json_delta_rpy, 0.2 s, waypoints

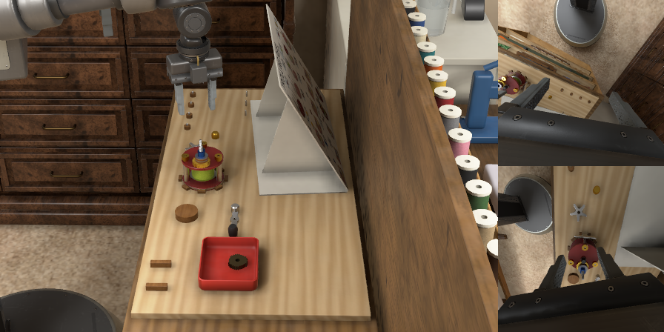R 472 -159 1032, 0 0 -100, 100 8 0, 58. L 308 77 1149, 0 0 -100, 0 100 0, 110. Base. Camera 243 -1721 1912, 18 82 -55, 98 -22 -1

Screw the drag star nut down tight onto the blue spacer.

{"right": {"position": {"x": 3.6, "y": 47.1, "z": -20.2}, "rotation": {"roll": 0.0, "pitch": 0.0, "yaw": 13.5}}, "left": {"position": {"x": -0.4, "y": -0.5, "z": 0.1}}, "base": {"forward": 0.1, "left": 0.0, "turn_left": 0.0}}
